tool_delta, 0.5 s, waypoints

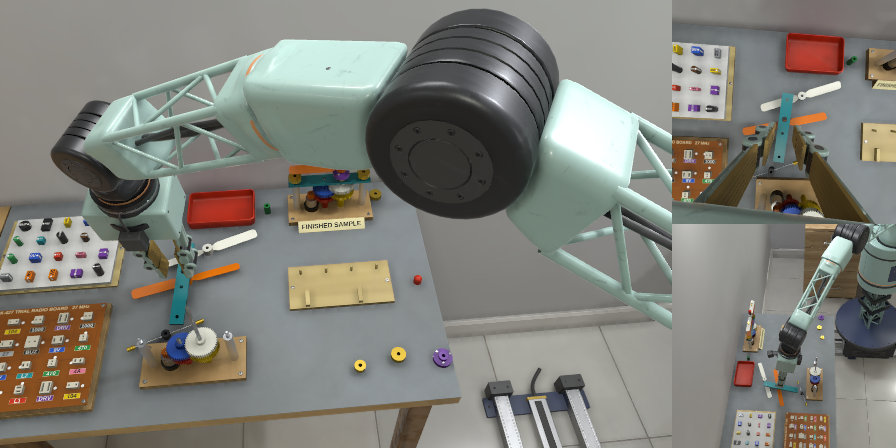R -284 798 556, 2 99 16, 100 -2 1, 35. Base. Camera 879, 0 78 63, 100 -1 0

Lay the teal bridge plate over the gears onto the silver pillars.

R493498546501500500500 B500500500
